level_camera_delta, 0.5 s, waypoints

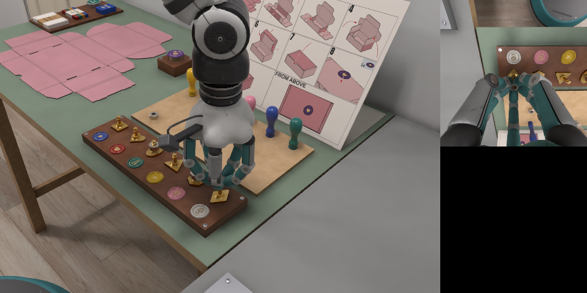R 3 459 522, 0 100 0, 15 0 99, 15, tips 0 -14 146, 15 -5 146, 10 13 147, -9 13 147, -15 -5 147. Camera 527, 1 61 79, 100 -1 0

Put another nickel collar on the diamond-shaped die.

R500519499500500500485t500502499i497500499m497497498r502496498l504501498
